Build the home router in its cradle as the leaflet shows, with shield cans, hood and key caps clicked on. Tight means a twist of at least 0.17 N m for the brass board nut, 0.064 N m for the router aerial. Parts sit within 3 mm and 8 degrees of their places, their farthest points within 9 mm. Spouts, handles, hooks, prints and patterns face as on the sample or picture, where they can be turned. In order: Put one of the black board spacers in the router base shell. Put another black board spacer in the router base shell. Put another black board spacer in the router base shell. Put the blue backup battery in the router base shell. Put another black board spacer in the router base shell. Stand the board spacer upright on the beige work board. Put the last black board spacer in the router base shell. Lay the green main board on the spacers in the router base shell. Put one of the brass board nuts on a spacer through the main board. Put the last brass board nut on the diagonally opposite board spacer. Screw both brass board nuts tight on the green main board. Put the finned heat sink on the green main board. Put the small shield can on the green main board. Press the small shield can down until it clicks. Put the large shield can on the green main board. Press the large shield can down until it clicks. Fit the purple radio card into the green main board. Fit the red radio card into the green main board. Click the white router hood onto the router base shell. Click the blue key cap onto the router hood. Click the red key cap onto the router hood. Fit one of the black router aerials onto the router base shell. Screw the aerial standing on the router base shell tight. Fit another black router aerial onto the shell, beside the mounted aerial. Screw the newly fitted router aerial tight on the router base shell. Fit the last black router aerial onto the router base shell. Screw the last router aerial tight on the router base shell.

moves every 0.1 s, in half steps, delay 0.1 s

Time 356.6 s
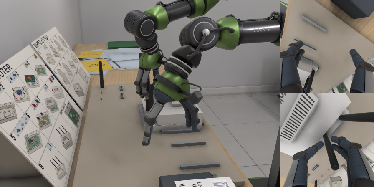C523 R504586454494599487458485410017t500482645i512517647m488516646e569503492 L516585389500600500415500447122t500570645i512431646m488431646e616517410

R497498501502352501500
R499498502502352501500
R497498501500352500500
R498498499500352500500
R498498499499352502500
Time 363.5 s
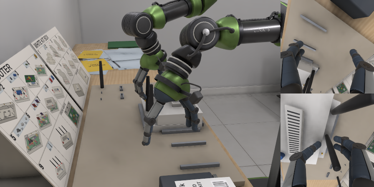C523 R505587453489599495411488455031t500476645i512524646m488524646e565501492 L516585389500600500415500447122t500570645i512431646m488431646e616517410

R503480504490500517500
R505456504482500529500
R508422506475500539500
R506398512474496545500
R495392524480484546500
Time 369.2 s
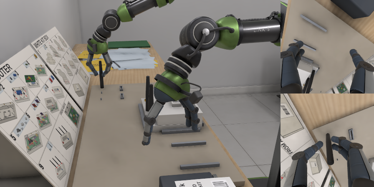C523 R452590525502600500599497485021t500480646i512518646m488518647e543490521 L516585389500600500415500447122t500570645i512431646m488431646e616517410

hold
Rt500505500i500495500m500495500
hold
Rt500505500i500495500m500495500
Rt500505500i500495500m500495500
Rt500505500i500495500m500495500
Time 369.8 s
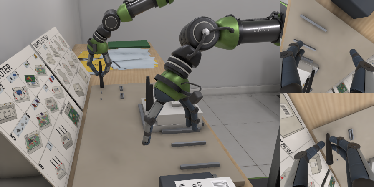C523 R452590525503600500599497485011t500485646i512514647m488513647e543490521 L516585389500600500415500447122t500570645i512431646m488431646e616517410

Rt500505500i500495500m500495500
Rt500503499i500498499m500498499
Rt500507496i500495497m500494497
Rt500512494i500492496m500491496
Rt500513494i500491496m500490496
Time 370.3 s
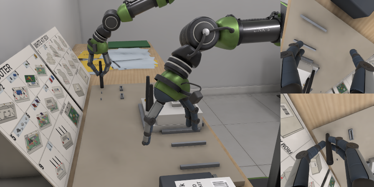C523 R452590525503600500599497485005t500489645i512511646m488511647e543490521 L516585389500600500415500447122t500570645i512431646m488431646e616517410

R503490499m500490496
R503482499
R511472490500498500500t500511495
R528462474500496500500m500489496
R549460448500490500500
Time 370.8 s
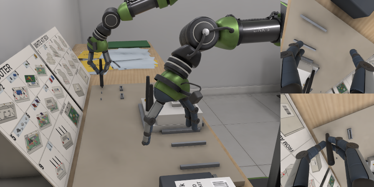C523 R453586524503600500599497486004t500489645i512511646m488511647e549495521 L516585389500600500415500447122t500570645i512431646m488431646e616517410

R575462423500486500500
R590468405500482500500
R597472395500480500500
R597474394500480500500
R597476394498480499500
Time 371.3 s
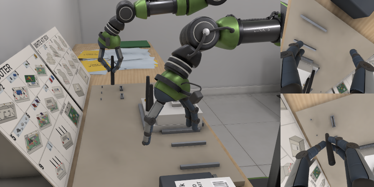C523 R471579504502600501600498499004t500489645i512511646m488511647e572509515 L516585389500600500415500447122t500570645i512431646m488431646e616517410

R597478394498480499500
R597478394498480499500
R597478395501480498500
R594480401501482498500
R581488414498484499500
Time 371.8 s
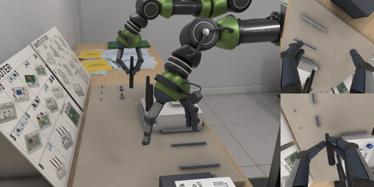C523 R492575482502600501599498513004t500489645i512511646m488511647e589514513 L516585389500600500415500447122t500570645i512431646m488431646e616517410

R562498434498488499500
R540502457498492499500
R521502479
R508500493
hold
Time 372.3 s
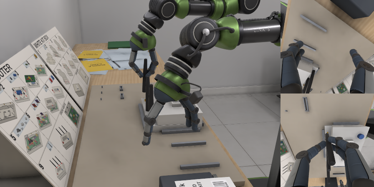C523 R501575472503600501598497519004t500489645i512511646m488511647e594515513 L516585389500600500415500447122t500570645i512431646m488431646e616517410

hold
hold
hold
R502500501
R499500502
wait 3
R502500501
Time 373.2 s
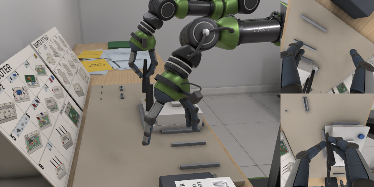C523 R500575473503600501598497519004t500489645i512511646m488511647e594515513 L516585389500600500415500447122t500570645i512431646m488431646e616517410

R503504499503500499500
R503508499504498500500t500510496m500489495
R503512499507498499500
R503512499509500500500
R503512499
R503512499506500501500
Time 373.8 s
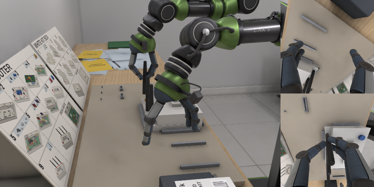C523 R500577472503600505598496519004t500489645i512510646m488510646e593515512 L516585389500600500415500447122t500570645i512431646m488431646e616517410

R504514502506500501500
R503514499509500500500
R503514499509500500500
R503514499507498499500
R502512501504500500500
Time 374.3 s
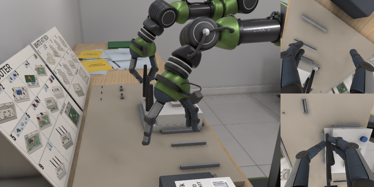C523 R501580472503599511598495519004t500489645i512510646m488510646e592515511 L516585389500600500415500447122t500570645i512431646m488431646e616517410

R502512501
R502512501
R502512501
R504498502
hold
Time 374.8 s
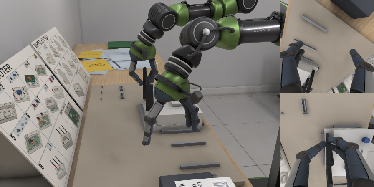C523 R500582472503599512598495519004t500489645i512510646m488510646e591514510 L516585389500600500415500447122t500570645i512431646m488431646e616516410

hold
hold
hold
hold
R502482501
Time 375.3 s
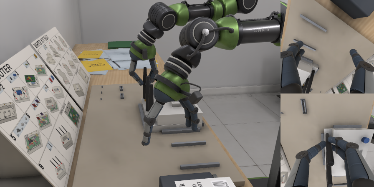C523 R501582472503599512598494519004t500489645i512510646m488510646e591515511 L516585389500600500415500447122t500570645i512431646m488431646e616517410

R502470501
R500464500
R502474501
R502480501
R502484501
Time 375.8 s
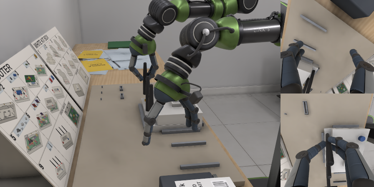C523 R501577472503599512598495519004t500489645i512510646m488510646e592515511 L516585389500600500415500447122t500570645i512431646m488431646e616517410

R502488501502498501500
R502492501
hold
hold
hold
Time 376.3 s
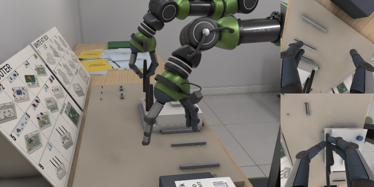C523 R501575472503599513598495520004t500489645i512510646m488510646e592515511 L516585389500600500415500447122t500570645i512431646m488431646e616517410

R502502501498502499500
R502506501496502500500
R502510501494502499500
R501512503493500501500
R501512503491500500500
R504512502491500500500
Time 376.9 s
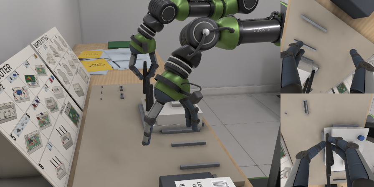C523 R501577472503600509598495519004t500489645i512510646m488510646e592515512 L516585389500600500415500447122t500570645i512431646m488431646e616517410

R504514502491500500500
R504514502493500501500
R502514501493500501500
R502512501493500501500
R501512503492502498500
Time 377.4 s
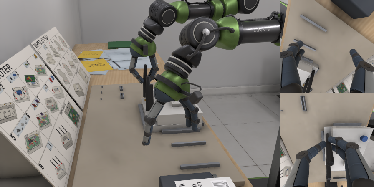C523 R501580472503600503598496519004t500489645i512510646m488510646e593515513 L516585389500600500415500447122t500570645i512431646m488431646e616517410

R502512501494500499500
R502514501
R502514501
R502512501
R502508501
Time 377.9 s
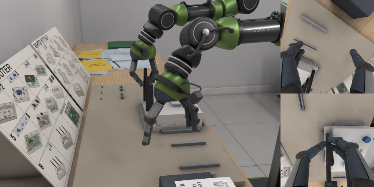C523 R501584473504600500598496520004t500489645i512510646m488510646e593515513 L516585389500600500415500447122t500570645i512431646m488431646e616517410

R502498501
hold
hold
hold
hold
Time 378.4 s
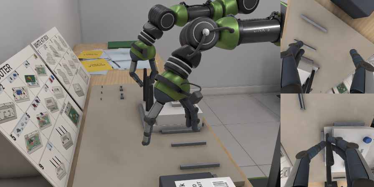C523 R501583473504600500598496520004t500489645i512510646m488510646e593515513 L516585389500600500415500447122t500570645i512431646m488431646e616517410

hold
R502500501499542497500
R503500504500584496500
R503500504499620493500
R503500504499634493500
R505500504499640493500
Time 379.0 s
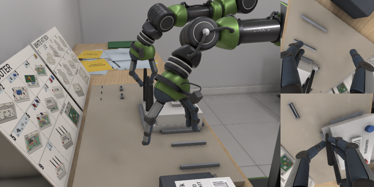C523 R501584473506600497596493473004t500489645i512510646m488510646e589514510 L516585389500600500415500447122t500570645i512431646m488431646e616517410

R505500504498642495500
R507500503495640496500
R507500503495640496500
R508500502493640497500
R508500502493640497500
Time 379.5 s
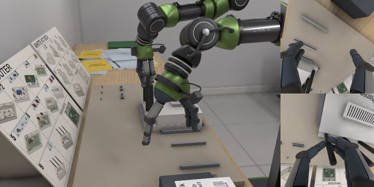C523 R501584474502599488525488404004t500489645i512510646m488510646e579510504 L516585389500600500415500447122t500570645i512431646m488431646e616517410

R507500499494640499500
R508500497494640499500
R506500496496640498500
R506500496498640499500
R504500495498640499500
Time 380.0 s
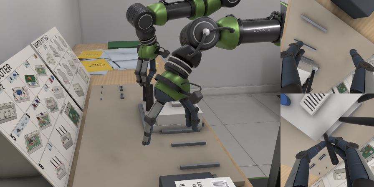C523 R502584473488599489430484430004t500489645i512510646m488510646e573508503 L516585389500600500415500447122t500570645i512431646m488431646e616517410

R503500495498640499500
R503500495498640499500
R500500496498642499500
R500500496498642499500
R497500496497642501500
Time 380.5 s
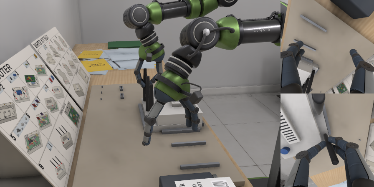C523 R503584472485599505404484525004t500489645i512510646m488510646e573509506 L516585389500600500415500447122t500570645i512431646m488431646e616517410

R497500496497640501500
R496502498497640501500
R496502500497640501500
R497500501499642502500i500492497m500488495
R496502503499642502500
